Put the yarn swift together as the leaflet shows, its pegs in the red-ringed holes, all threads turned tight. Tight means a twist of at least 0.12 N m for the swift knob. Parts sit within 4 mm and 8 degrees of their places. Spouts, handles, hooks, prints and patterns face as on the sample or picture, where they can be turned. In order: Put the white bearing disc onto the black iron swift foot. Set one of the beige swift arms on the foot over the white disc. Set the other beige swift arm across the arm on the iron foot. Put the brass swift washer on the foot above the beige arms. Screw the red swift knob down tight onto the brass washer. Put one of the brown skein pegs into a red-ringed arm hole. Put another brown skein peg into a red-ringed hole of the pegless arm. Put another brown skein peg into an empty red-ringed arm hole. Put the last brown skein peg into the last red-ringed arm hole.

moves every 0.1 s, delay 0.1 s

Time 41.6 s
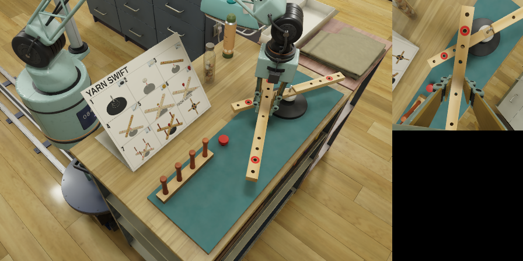C552 R564706442499600499597501477035e466560466

R528496544501484499500
R527497544501484499500
R528497544501485499500
R528496544501485499500
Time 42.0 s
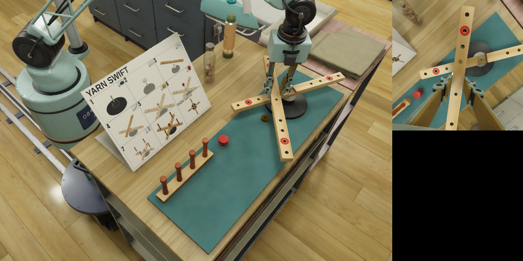C552 R576705461499600499600501501035e473565476

R528496544501484499500
R526497542501485499500
R522500534501488499500
R517503526501491499500
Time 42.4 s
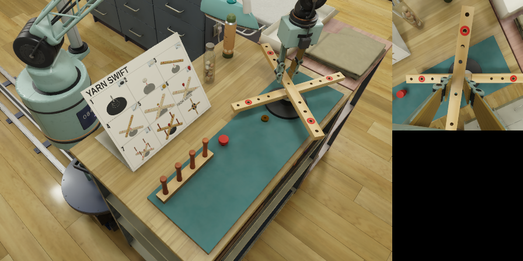C552 R588703480498600499597502525035e481572486

R509507515501493498500
R504510507501496498500
R501509501
R500507499500499500500
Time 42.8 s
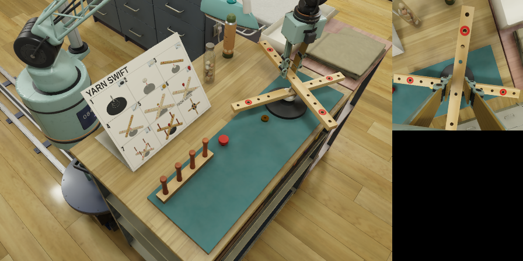C552 R593706488499600500594501535035e484577490

R500505499
R500503500
hold
hold
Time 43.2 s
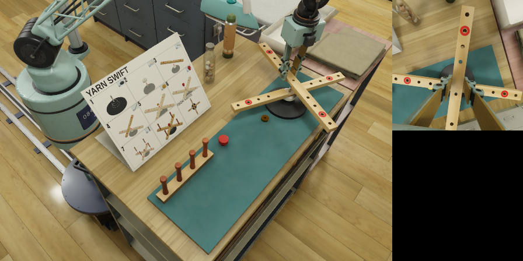C552 R593708488499600500593501536035e485578490

hold
R500500500
R500502500
R500504500
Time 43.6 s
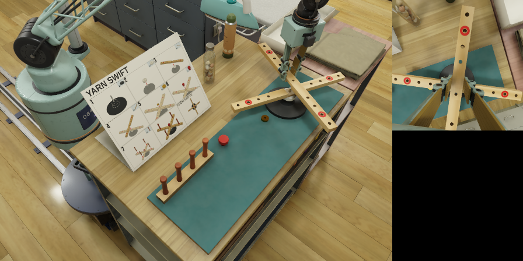C552 R593709488499600500593501536035e485578490

R500505500
R500504500
R500504500
R500504500
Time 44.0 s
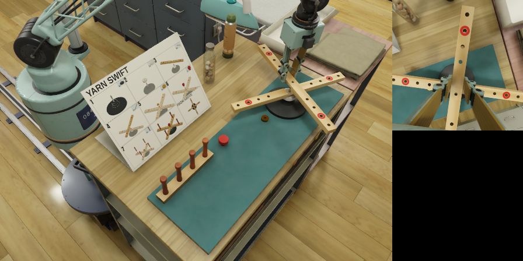C552 R593711488499600500593501536035e485579490

R500505500
R500505500
R500504500
R500504500
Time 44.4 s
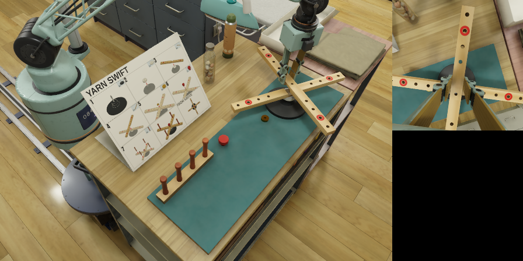C552 R593713488499600500593501536035e486579490

R500504500
R500505500
R500505500
R500505500
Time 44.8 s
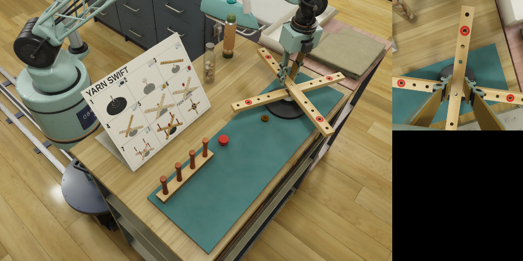C552 R593716488499600500593501536035e487580490

R500504500
R499505500
R499507500
R500500500
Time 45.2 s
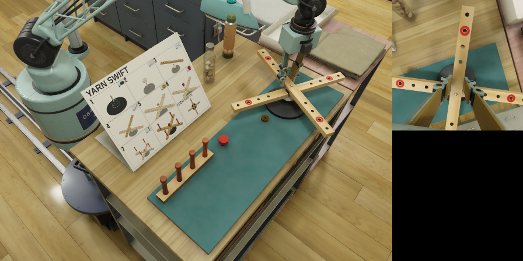C552 R593716488500600499593500536035e487580490

hold
R500499499501500500500
R500500500
hold
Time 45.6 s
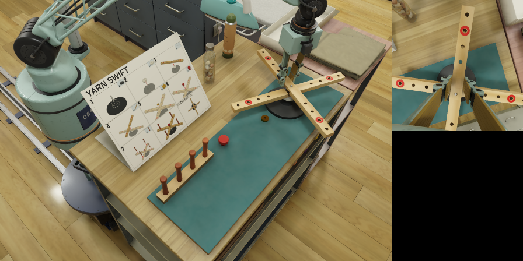C552 R593716488500600500593500536035e487581490

hold
R500499500
R499498500
hold
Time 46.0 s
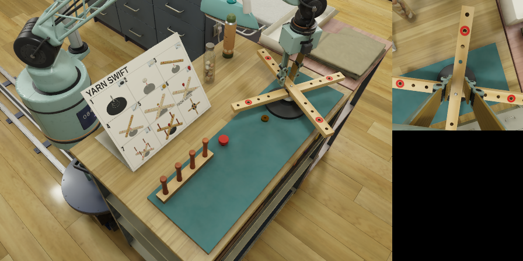C552 R593716488500600500593500536035e487581490

hold
R500500500
R500502500
R500504500
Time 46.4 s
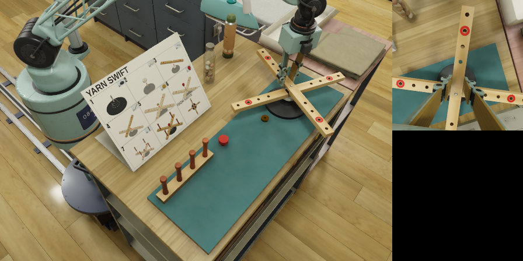C552 R593716488500600500593500536035e486580490

R500505500
R500505500
R500505500
R500505500
